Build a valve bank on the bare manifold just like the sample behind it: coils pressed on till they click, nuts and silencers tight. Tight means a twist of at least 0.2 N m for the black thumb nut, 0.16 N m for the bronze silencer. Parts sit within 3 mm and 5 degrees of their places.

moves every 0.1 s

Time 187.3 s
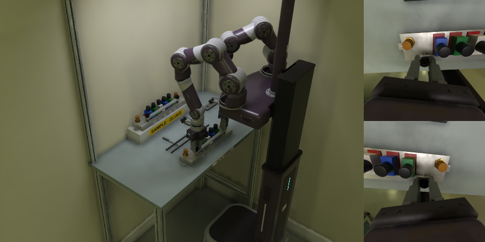C534 R556833719500600500539500592025e558706718 L518833668500600500580499560025e500708676

R501499500500531500500 L501499500499532501500
R501499500500548500500 L501499500500548501500
R501499500500551500500 L501499500500551500500
R501499500501552500500 L501499500500552500500
R501499500501551500500 L501499500500551501500
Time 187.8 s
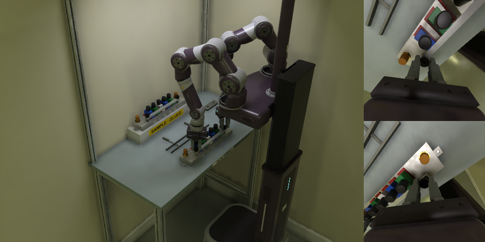C534 R556833719500600500597500525024e558706718 L518833668500600500596500474024e500708676

R501499500500551500500 L501499500499551501500
R501499500500551500500 L501499500500551501500
R500499500501551500500 L501499500500551500500
R500499500501551500500 L501499500500551500500
R500499500500551500500 L501499500500550500500
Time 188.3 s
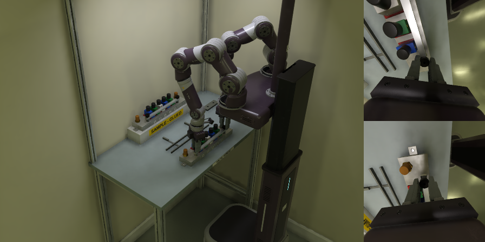C534 R556833719500600500575500433024e558706719 L518833668500600500532500405024e500708676

R500499500500551501500 L501499500499551500500
R500500500501551500500 L501499500499551501500
R500500500501551500500e498500499 L501499500499551501500
R500500500501551501500 L501499500499551500500
R500499500501551501500 L501499500499551500500
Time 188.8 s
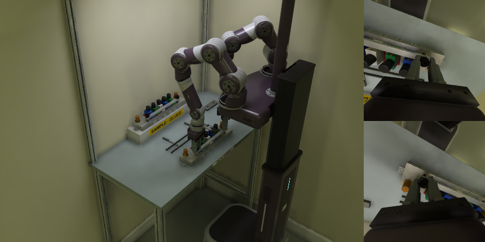C534 R556833719500600500486500401024e559706719 L518833668500600500439500421024e500708676

R500499500501550501500 L501499500499551501500
R500500500500551500500 L501499500499551501500
R500500500500551500500 L501500500499551501500
R500499501501551500500 L501500501500551500500
R500499501501551500500 L501500501500551500500
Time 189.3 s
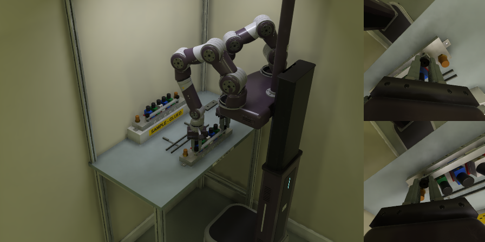C534 R556833719500600500410500457024e561706719 L518833668501600500400500508024e500708676

R500500501501551500500 L501499500500551501500
R500500501500551501500 L501499500499551501500
R500500501500551501500 L501500501499551501500
R500500501501551501500 L501500501500551500500
R501500501501550500500 L500500500500551500500
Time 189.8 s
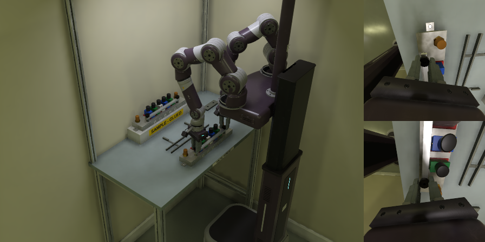C534 R556833719500600500414501552024e566706719 L518833668500600500451500587023e500708677

R501500501501551500500 L500500500500551500500
R501500501501547500500e499500499 L500500500500547501500
R501499501501529500500 L500499500500529501500
Re498500499
Re499500499
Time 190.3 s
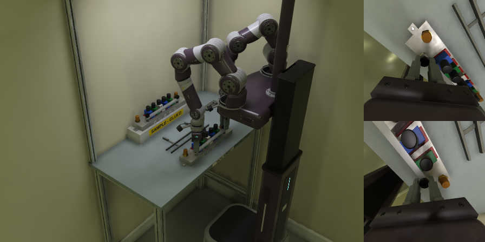C534 R556833719500600499455501589024e566706719 L518833668500600500505500600023e500708676

Re500499498
Re500499498
Re500499498
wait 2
R501499500500478501510 L500499500500478500510
R501499500500456501507 L500499500500456500508
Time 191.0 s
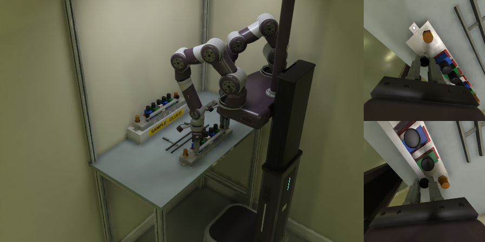C534 R556833719500600499443501582026e566706719 L518833668501600500491500600025e500708676

R501499500501449500500 L500499500500449500500
R502500500500448500500 L501500500500449500500
R501500500500448500500 L501500500500449500500
R501499501500450500500 L502499500500449500500
R502499500500450500500 L502499500500449500500
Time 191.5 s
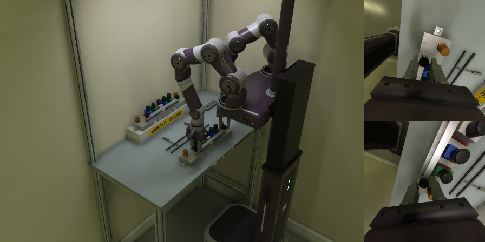C534 R556833719500600500400500497031e565706719 L518833668500600500412500548031e500708677

R501500500499450500500e502501501 L501499500500449500500
R501500500500450500500 L501499500501449500500
R501499500500450500500 L501499500501449500500
R501499500500449500500 L502499500500449500500
R501499500500449500500 L501499500500449499500
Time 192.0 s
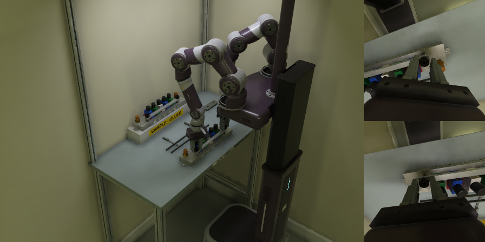C534 R556833719500600500447500415031e566706719 L518833668500600500412500453031e500708677

R501499500500450500500e495499501 L501499500501449499500
R501500500500450500500e495499500 L501499500501449500500
R502500500500450500500e497500500 L501500500500449500500
R502499500500450500500e493500500 L501499500500450500500
R501499500500449500500 L501499500501450500500
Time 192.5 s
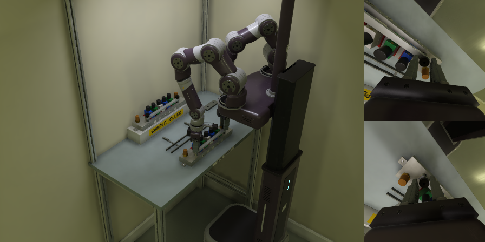C534 R556833719500600500540499409031e564706719 L518833668500600500490500400031e500708677

R500500500500449500500 L501499500501449500500
R501499500500449501500e504501500 L502499500500449500500
R501499500500449501500e501500500 L502499500500449500500
R501499500500449500500 L502499500501449500500
R501499500500449500500 L501499500501449500500
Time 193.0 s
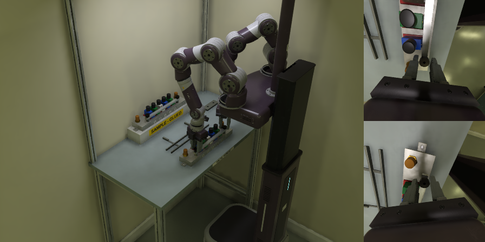C534 R556833719500600500599500483031e565706719 L518833668500600500577500437031e500708677

R500499500500449500500 L501499500500449500500
R501499500500449500500 L501499500500449500500
R502499500499450500500 L501499500501449500500
R501499500499450500500 L501499500501449500500
R501500500500450501500 L501499500500449500500
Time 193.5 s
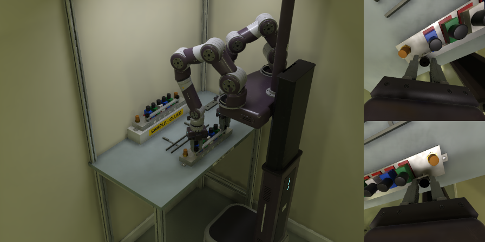C534 R556832719501600500568500574031e565706719 L518833668500600500595500530031e500708676

R501500500500457501469 L501499500500456500469
R501499500500493500500 L502499501500493500500
R501499500500532500500 L501500501500532501500
R501499500500549500500 L501500501500549501500
R501499500500553500500 L501499501500552500500
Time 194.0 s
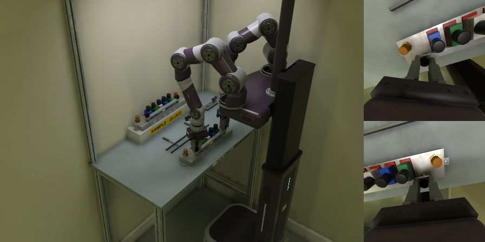C534 R556833719500600500572500570025e565706719 L518833668500600500597500524025e500708677

R501499500500553500500 L501499501500553500500
R501499500501552500500 L501500501500553501500
R500499500501552500500 L501500501500552500500
R500499499500552500500 L501500501500552500500
R500499500500551500500 L501500501500552500500
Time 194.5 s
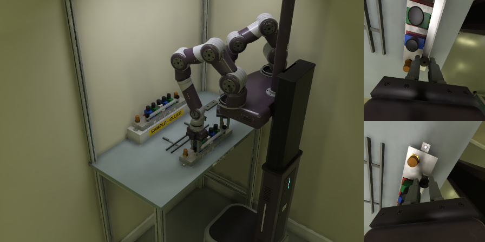C534 R556833719500600500597500477025e565706719 L518833668500600500574500433024e500708677

R500499500500551500500 L501499500500552500500
R500499500501551500500 L501499500500553500500
R500499500501551500500 L501500500499552500500
R500499500500551500500 L501500500499551501500
R500499500500552501500 L501500500499551501500
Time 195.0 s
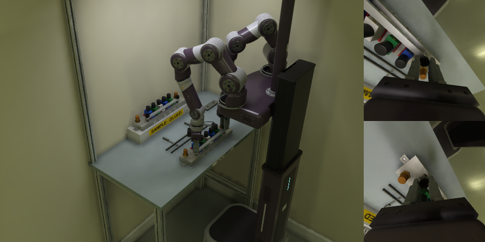C534 R556833719501600500535500406025e565706719 L518833668500600500484500401024e500708676

R500499500501552501500 L501499500499551500500
R500499500501551500500e498500500 L501499500499551500500
R500499500501550500500e499500500 L501499500499551500500
R500499500501550501500e500500500 L501499500500551501500
R500499500501551501500e499500500 L501499500500551501500
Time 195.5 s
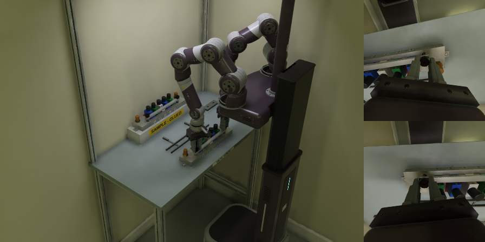C534 R556833719500600499441500419025e566706719 L518833668500600500409501459024e500708676

R500499500501551500500e498500500 L501499500499551501500
R500499500501551500500e498500500 L501499500499551501500
R500499500501551500500e498500499 L501499500500551501500
R500499501501550500500e498500500 L501499500500551501500
R500499501501550500500e498499499 L501500500500551501500
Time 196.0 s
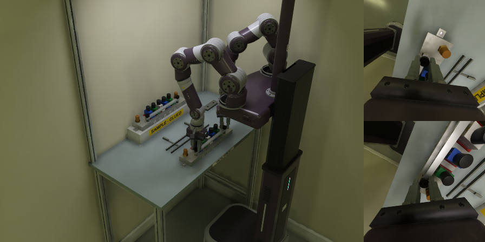C534 R556833719500600499400500505025e566706719 L518833668500600500416500554024e500708677

R500499500501551500500e498500499 L501499500500551501500
R500499500501551500500e498500500 L501499500500551500500
R501499500501550500500e499500500 L501499500500551500500
R501499500500547500500e499499500 L501499500500547500500
R501499500500529500500e499500501 L500499500500529501500
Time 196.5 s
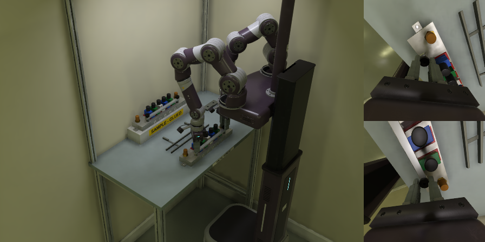C534 R556833719500600500448500585025e566706719 L518833668500600500496500600024e500708677

Re476498497 L500499500500510501500
R501499500500501500500e476498497
Re477498498
hold
hold
R501499500500478500510 L500499500500478500510
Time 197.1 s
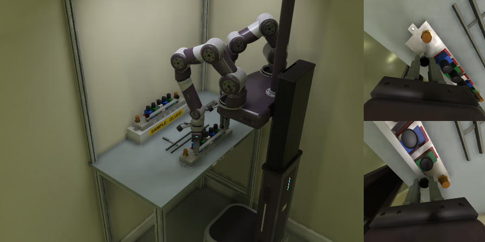C534 R556833719500600500450500586025e566706719 L518833668500600500500500600030e500708676

R501499500500457500506 L500499500500456500507
R501499500500450500500 L501499500500449500500
R501499500500449500500 L502500500500449500500
R501499500500449500500 L502499500500449500500
R502500500499449500500 L502499500500449500500
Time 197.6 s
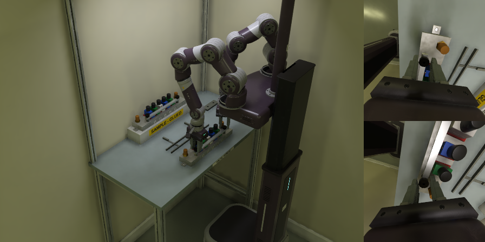C534 R556833719500600500400500507031e565706719 L518833668500600500417500556031e500708677

R502500500499450500500 L501499500501449500500
R501499500500450500500 L501499500501449500500
R500499500500450500500 L501499500500449500500
R501499500500450500500 L501499500500449500500
R502499500500450500500 L501499500501449500500
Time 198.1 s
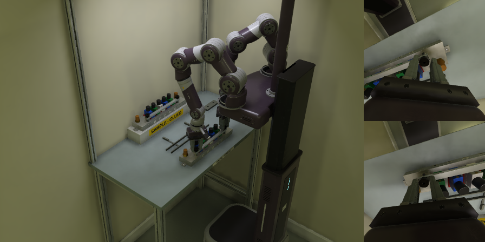C534 R556833719500600500439500421031e566706719 L518833668500600500408500462031e500708677

R502500500500450500500 L501499500501449500500
R501500500500450500500 L501499500501449499500
R501499500500450500500 L501499500501450499500
R501499500500450500500 L501500500500449500500
R501500500499450500500e502500501 L502500500500449500500
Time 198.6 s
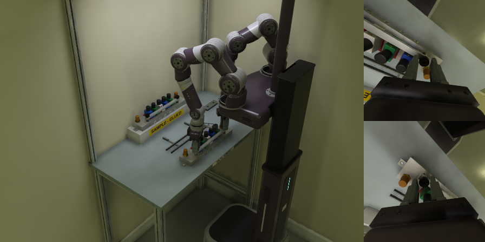C534 R556833719500600500532500405031e565706719 L518833668500600500481500402031e500708677

R501500501500450500500 L502499501501449500500
R502499500500450500500 L501498500501449500500
R502499499500450500500 L501499500500450500500
R501499500500450500500 L501500500500449500500
R500499500499449500500 L501499500501449500500
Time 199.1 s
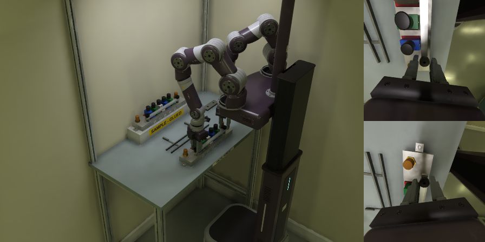C534 R556832719500600500597500474031e566706719 L518833668500600500571500430031e500708677

R500499500499450500500 L501499500501449500500
R501500500500450500500 L501499500500449500500
R501499500500450501500 L501499500500449500500
R502499500500450501500 L502499500501449500500
R502499500500450500500 L502499500501449500500
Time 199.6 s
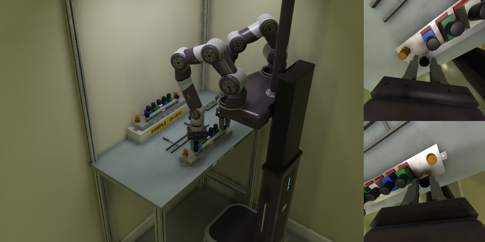C534 R556832719500600500575500566031e566706719 L518833668500600500598500521031e500708676

R501499500500450500500 L501499500500449500500
R501500500500457500469 L500500500500457500469
R500500500500493500500 L501500500500493500500
R500500499500532501500 L502499500500531500500
R500500499500549501500 L501499500500548501500
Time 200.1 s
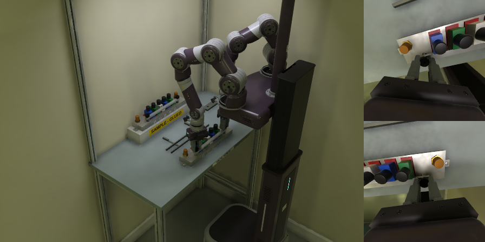C534 R556832719500600500565500576023e566706719 L518833668500600500594500533025e500708676

R500500500500553500500 L501499500500552501500
R500500500500553500500 L501499500500552501500
R500500500500553500500 L501499500500551501500
R500500500500553500500 L501499500499551501500
R500500500501552500500 L501499500499551501500
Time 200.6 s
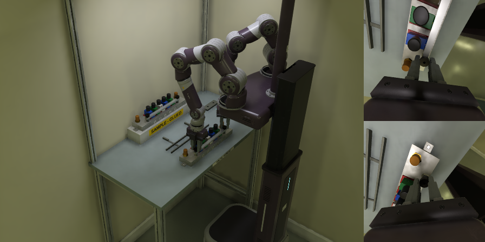C534 R556833719500600500599500487023e565706719 L518833668500600500579500439025e500708677

R500500500501552500500 L501499500500551500500
R500500499500553500500 L501499500500551500500
R500499500500553500500e483498498 L501499500500551500500
R500499500500552500500 L501499500500550500500
R500499500500552500500 L501499500500551500500
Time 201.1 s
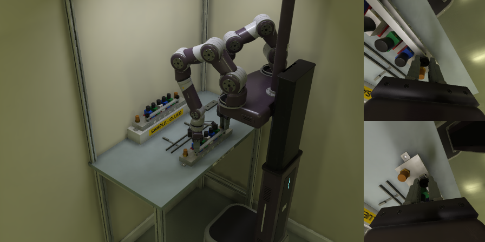C534 R556833719500600500544500410023e561706719 L518833668500600500494500400025e500709676

R500499500500552500500 L501499500499551500500
R500499500501552500500 L501499500499551501500
R500499500501552500500 L501499500499551501500
R500499500500551501500 L501499500499551501500
R500499500500551501500 L501499500499551501500
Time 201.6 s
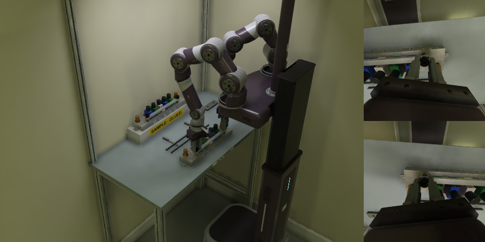C534 R556833719500600500449500414023e561706719 L518833668500600500413501450025e500709676

R500499500501552500500 L501499500499551501500
R500499500501551500500 L501499500499551501500
R500499500500551501500 L501499500499551501500
R500499500500551501500 L501499500499551501500
R500499500501551501500 L501499501500551501500
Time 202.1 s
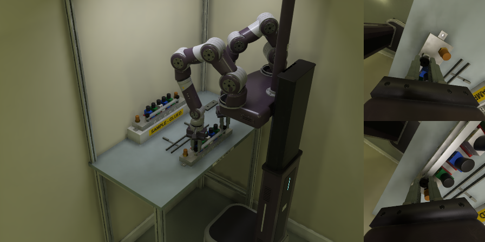C534 R556833719500600499400500494023e566706719 L518833668500600499411501545025e500709677

R500499500501552501500 L501499501500551500500
R500499500501552501500 L501499500500551500500
R500499500500551500500e501500500 L501499500500551500500
R500499500500551500500e501500500 L501499500500551500500
R500499500501547500500e500500500 L501499500500547500500
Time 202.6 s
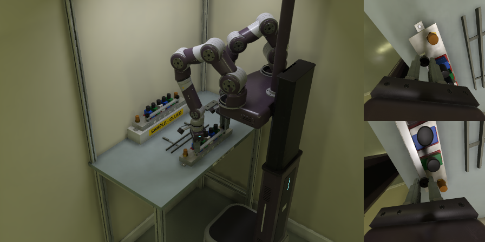C534 R556833719500600499440501580023e566706719 L518833668500600500487500599025e500709677

R500499500501529500500e500500500 L501499500500529500500
Re500500499
Re500499500
Re500500499
Re500499500
Re500499500
Re500499500 L502499500
R500499500500500500500e500500500 L502498500
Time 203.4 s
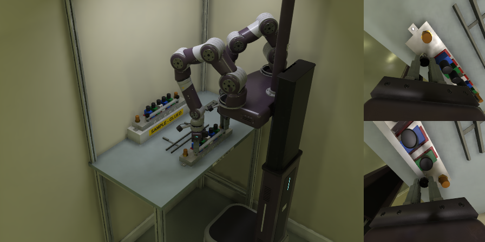C534 R556833719500600499455501589023e566706719 L518833668500600500504500600025e500709677

Re500500500
Re500500500
Re500500500
Re497499499
hold
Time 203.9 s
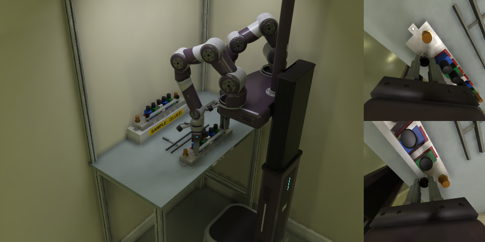C534 R556833719500600500455501589023e566706719 L518833668500600500504500600025e500709677

hold
R501499500500500500500
hold
hold
hold
R501499500500500500500
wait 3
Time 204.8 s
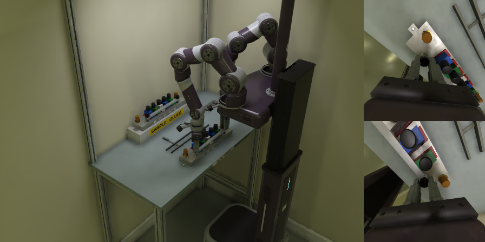C534 R556833719500600500456501590023e566706719 L518833668500600500504500600025e500709677

R501499500500477501510 L502498500500479500510
R500499500500456501508 L502498501500457500506
R500499500500450500500 L502498501501449500500
R502500500500450500500 L501499500501449500500
R501500500500451500500 L501499500500449500500
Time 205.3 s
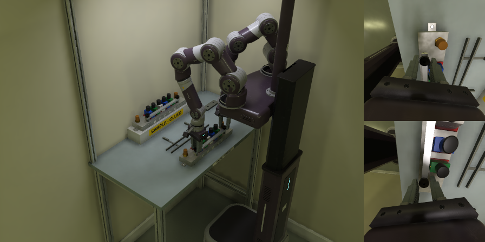C534 R556833719500600500404500529031e566706719 L518833668500600500430500571031e500708677

R501499500500452500500 L501499500500449500500
R502499500500452500500e502500501 L501499500500450500500
R502499500500451500500e504500501 L501499500500449500500
R502499500500451500500 L501499500501449500500
R501499500500452500500 L501499500501449500500
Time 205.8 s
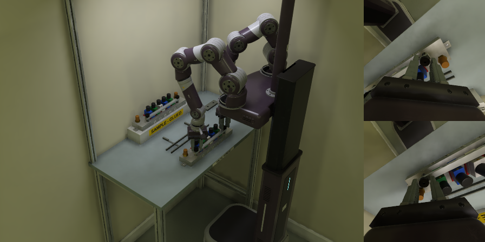C534 R556832719499600500421500439031e566706719 L518833668500600500402500481031e500708677

R501500500500452500500 L501500500500449499500
R501500500500451500500 L501500500500450499500
R501499500500452500500 L501499500501450500500
R501499500500452500500 L501499500501449500500
R501499500500452500500 L501499500500449500500
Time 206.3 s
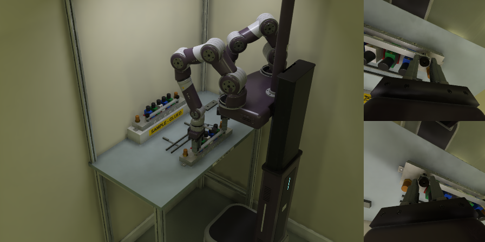C534 R556833719499600500503500400031e566706719 L518833668500600500461500408031e500708677

R501499500500451500500 L501499500500449500500
R501499500500451500500 L501499500501449500500
R502500500500452500500 L501499500501449500500
R502500500500452500500 L501499500500450500500
R501499500500451500500 L502499501500450500500
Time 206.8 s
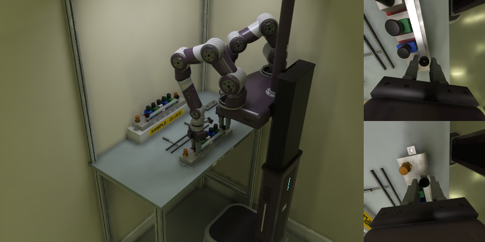C534 R556833719500600500583500445031e566706719 L518833668500600500555500416031e500708677

R501499500500451500500 L502499501501449500500
R501499500500452500500 L501499500501449500500
R501499500500452500500 L501499499500449500500
R501500500500451500500 L501499500500449500500
R501500500499452500500 L501499500501449500500
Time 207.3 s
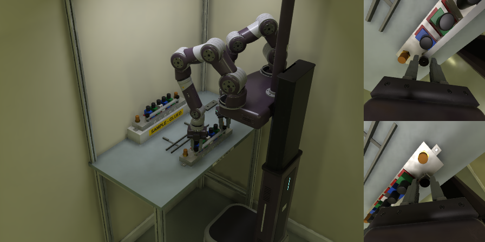C534 R556833719500600500593500536031e565706719 L518832668500600500600500500031e500708677

R501499500499459500469 L501499500501456500469
R501499500500493501500 L501499500500493500500
R500499499500529501500 L502499500499531500500
R500499500500545501500 L502499500500547500500
R500499500500549500500 L502499500500551500500
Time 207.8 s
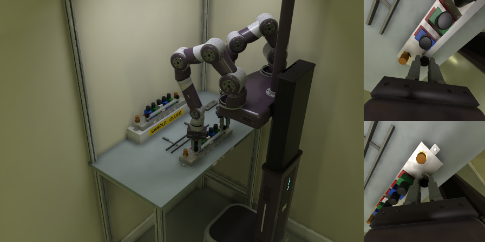C534 R556833719500600500599500513023e566706719 L518832668500600500597500475023e500708677

R500499500501548500500 L502499500500551501500
R500499500501548500500 L502499500500550501500
R500499500500548500500 L502499500500550500500
R500499500500548500500 L502499500499550500500
R500499500500548500500 L502499500499550500500
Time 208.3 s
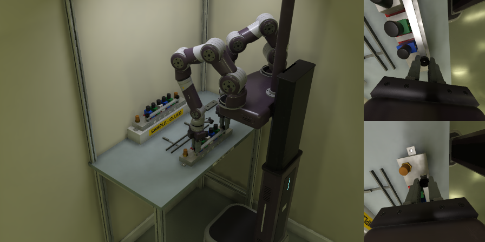C534 R556833719500600500571500430023e565706719 L518833668499600500535500406023e500708677

R500499500500548500500 L502499500499550500500
R500499500501548500500 L502499500499550500500
R500499500501548500500 L502499500499550500500
R500499500500548500500 L502499501499550500500
R500499500500548501500 L502499501499550500500
